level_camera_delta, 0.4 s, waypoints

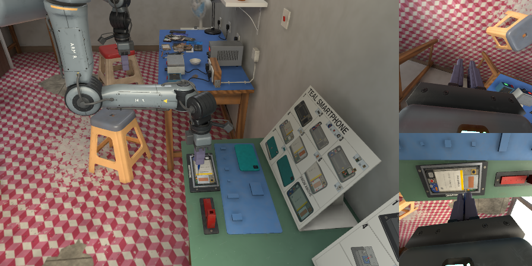R 17 631 736, 0 100 0, 24 0 -97, 7. L -325 530 1260, 0 100 -1, -31 1 95, 15. Base. Camera 721, 2 58 82, 100 -3 0

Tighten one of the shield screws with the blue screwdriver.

R500500500500407500493 L500500500500500500500 B500500500
